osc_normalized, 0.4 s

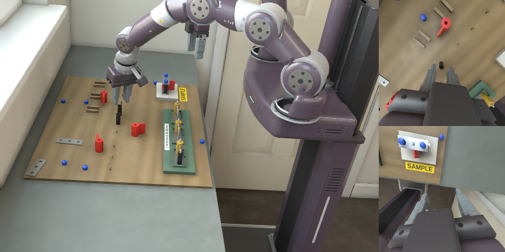R 288 -368 145, 0 1 -100, 34 -94 -1, 68. L 541 -86 73, 10 -18 -98, -86 -51 0, 29. Base. Camera 448 1184 759, -9 -85 -52, -99 5 11

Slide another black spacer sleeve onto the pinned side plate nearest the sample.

[0.000, 0.000, 0.000, 0.000, 0.000, 0.000, -0.44, 0.016, -0.018, -0.197, -0.007, 0.001, -0.001, 0.37, 0.000, 0.000, 0.000]
